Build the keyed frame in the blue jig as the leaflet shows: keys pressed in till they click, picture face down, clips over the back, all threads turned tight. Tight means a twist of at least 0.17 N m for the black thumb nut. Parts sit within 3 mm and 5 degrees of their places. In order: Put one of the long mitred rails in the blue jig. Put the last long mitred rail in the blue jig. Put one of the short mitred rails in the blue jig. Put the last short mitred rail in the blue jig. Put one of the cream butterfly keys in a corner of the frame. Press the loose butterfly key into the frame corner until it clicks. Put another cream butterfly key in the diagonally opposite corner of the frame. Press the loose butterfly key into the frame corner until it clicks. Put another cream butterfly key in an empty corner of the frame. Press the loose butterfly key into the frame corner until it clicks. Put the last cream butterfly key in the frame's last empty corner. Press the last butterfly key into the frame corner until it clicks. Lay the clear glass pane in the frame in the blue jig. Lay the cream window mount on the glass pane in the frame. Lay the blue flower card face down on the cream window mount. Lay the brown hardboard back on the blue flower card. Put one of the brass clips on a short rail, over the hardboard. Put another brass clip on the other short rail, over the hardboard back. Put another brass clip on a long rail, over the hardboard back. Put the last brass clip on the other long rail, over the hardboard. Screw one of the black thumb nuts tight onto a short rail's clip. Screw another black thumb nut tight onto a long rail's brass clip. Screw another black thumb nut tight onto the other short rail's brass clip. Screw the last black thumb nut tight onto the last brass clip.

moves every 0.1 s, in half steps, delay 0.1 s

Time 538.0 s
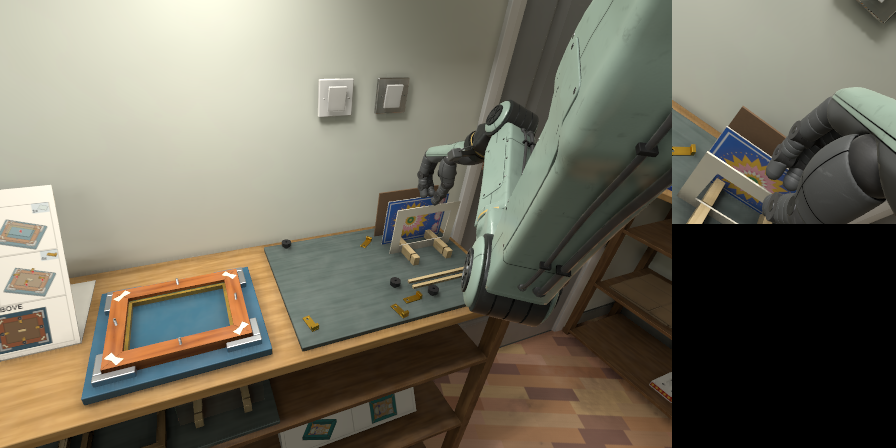C531 R566600452495599511463488592013t520540649i531572650m508572650r487548579e559574340

R530512520499502497500
R510506506
hold
hold
hold
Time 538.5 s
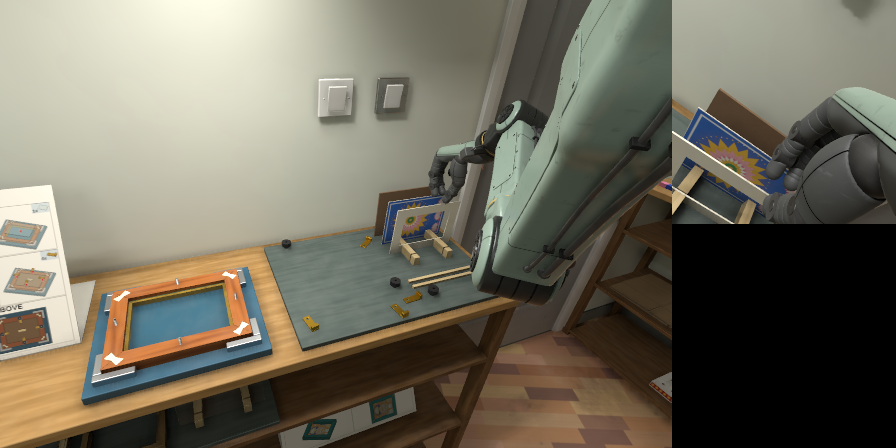C531 R572602456496599510463489592013t520540649i531572650m508572650r487548579e563570345

R497516505502500501500
R496530510503500502500
R496534507
R498530503503500499500
R499526502
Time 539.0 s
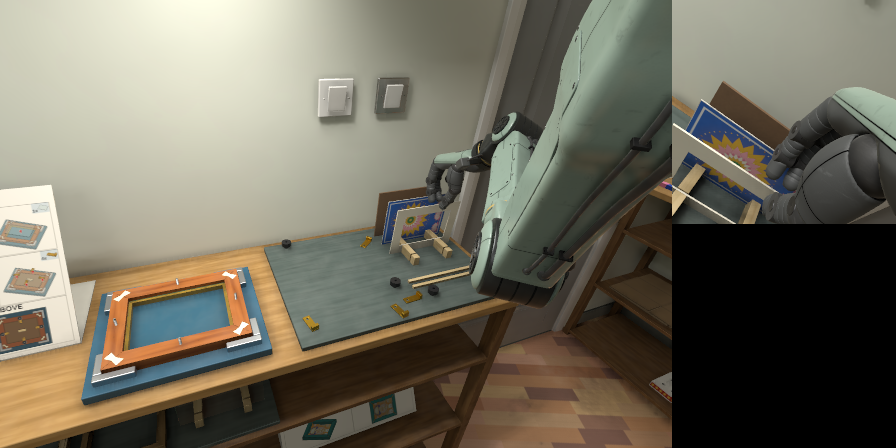C531 R572608457495599512464487592013t520540649i531572650m508572650r487548579e562571345

R499518502
R499510502
hold
hold
hold
Rt500504500i500496500m500497500
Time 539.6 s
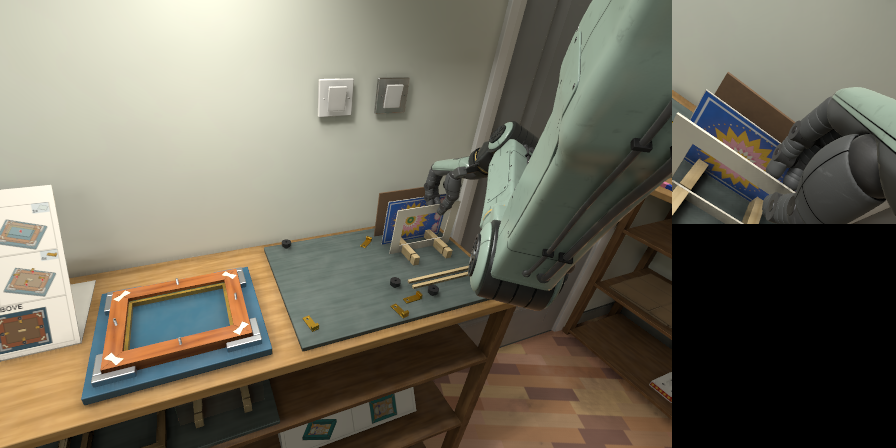C531 R571611458495599513463487592013t520540649i531572650m508572650r487548579e562571344

Rt500505500i500495500m500495500
Rt500505500i500494500
Rt500505500i500494500m500495500
Rt500505500i500495500m500495500
Rt500505500i500499499m500495500
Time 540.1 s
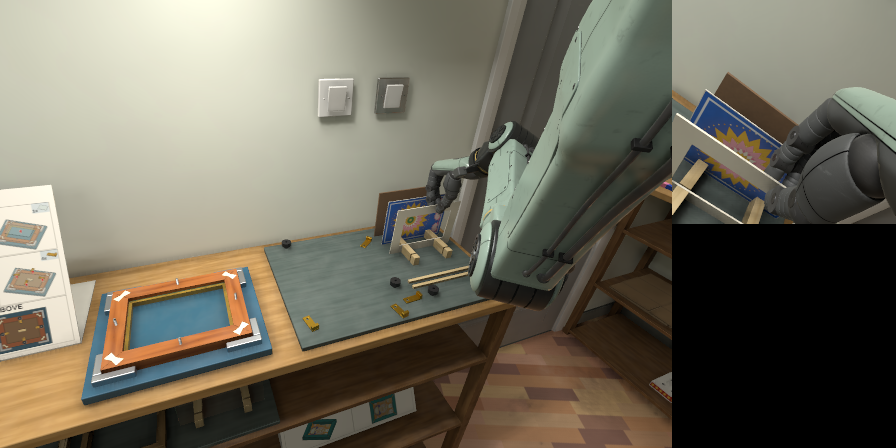C531 R572611458495599513463486592000t520546649i531565651m508566650r487548579e562571344

R501494498t500503498i499497498m500499499
R501480498t500506497i499495498m499498498r500500497
R500466500t501507497i499494498r500500496
R500458500
R498462499r500500497
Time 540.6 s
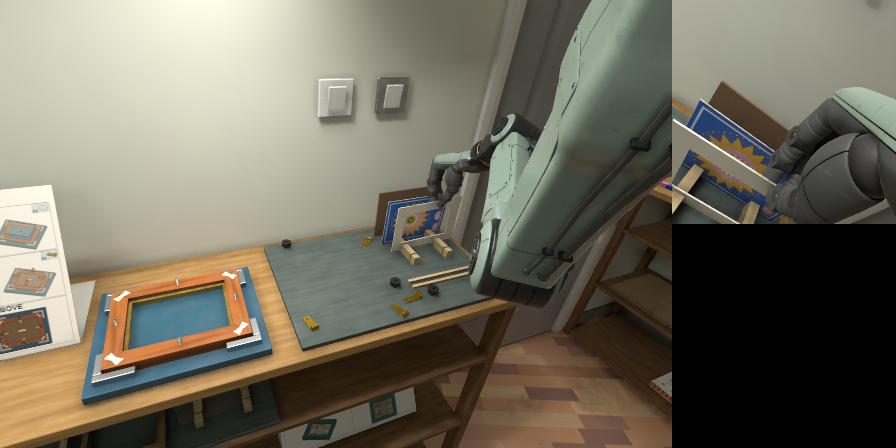C531 R572606458495599513464486592000t520547648i531564650m508565649r487548576e562571345

R500466500r500500497
R500476500r500500497
Ri499496499m500497498r500501497
hold
Rr500501497
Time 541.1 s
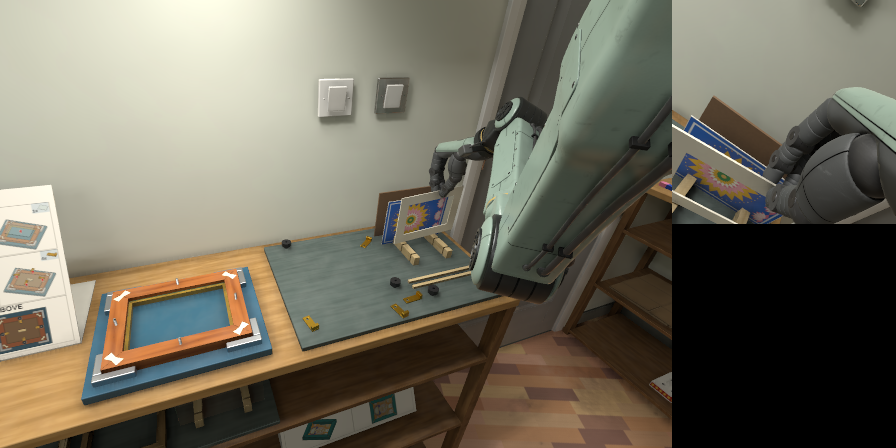C531 R572600457495599513463486592000t520547648i531564650m508565649r487549571e563570346

hold
Rm500497499r500501497
R496500500
R477498491500502500500
R454498479r500501499
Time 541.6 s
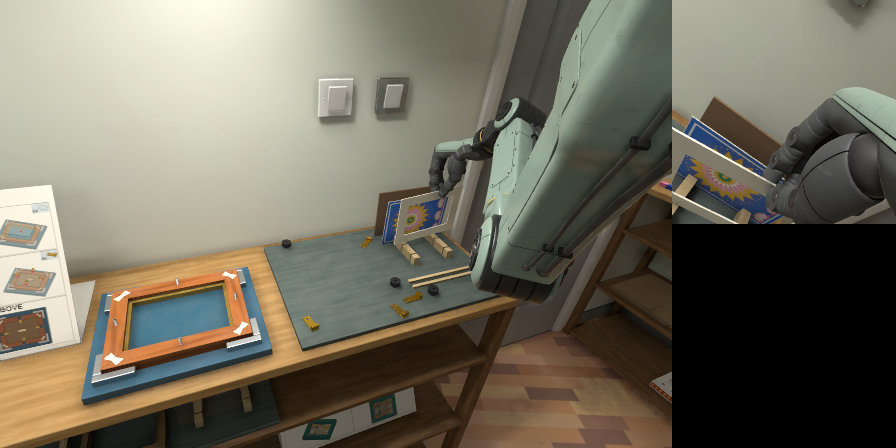C531 R571600457495599513464486592000t520547648i531564650m508566649r486550568e563570346

R428498465499504502500
R408498458497506501500
R401498456497506501500
R402498457
R402498457499504502500
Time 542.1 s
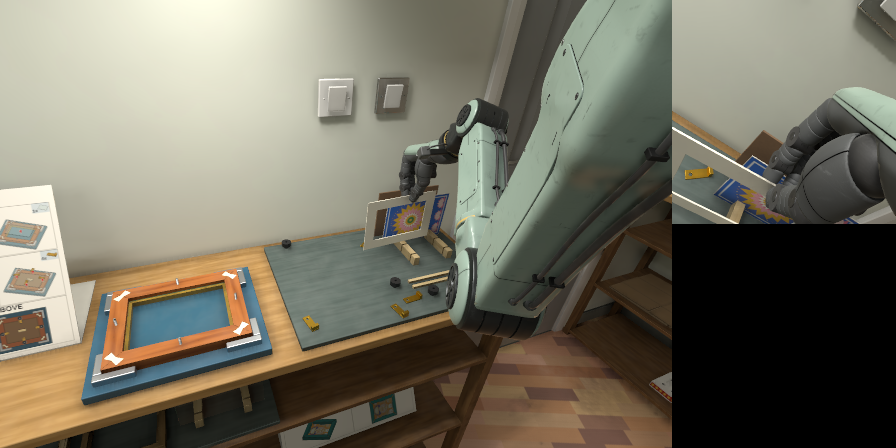C531 R549599447495599512468488594000t520547648i531564650m508566649r486551567e553576336

R402498457497506501500
R402498457497506501500
R402498457499504502500
R402498457499504502500
R402498457497504501500
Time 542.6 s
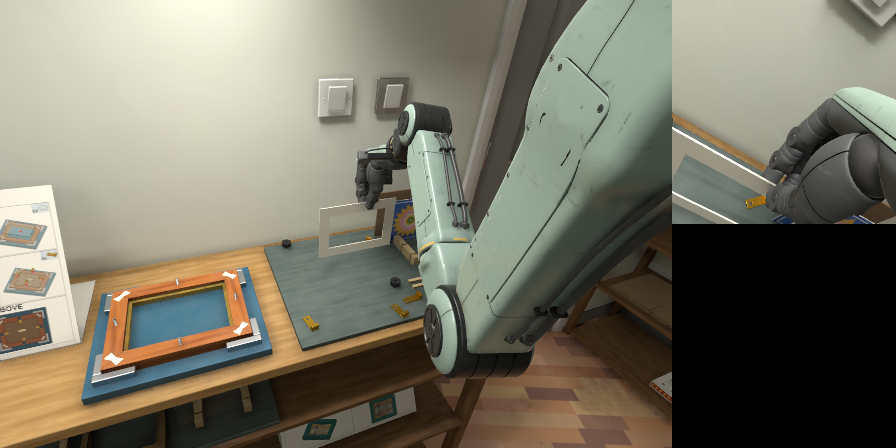C531 R522599435496599511473489596000t520547648i531564650m508566649r486551567e545580324

R402496457496504502500
R402498457498506503500
R402498457499506502500
R403498455497504501500
R402498454497504501500
